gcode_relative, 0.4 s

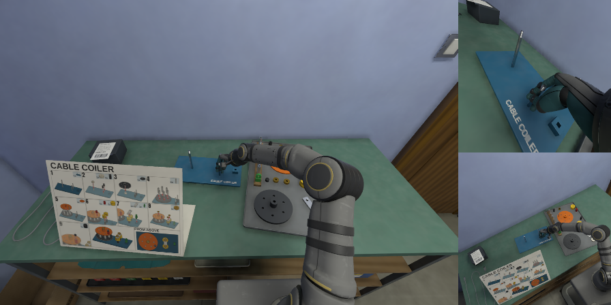R 581 189 54, -13 30 -94, 93 36 -1, 0, tips 16 48 98, 20 51 107, 4 33 100. Base. Camera 27 161 675, 74 -2 -68, -2 -100 0

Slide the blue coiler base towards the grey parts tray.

G91 G1 X10.6 Y9.7 Z0.9
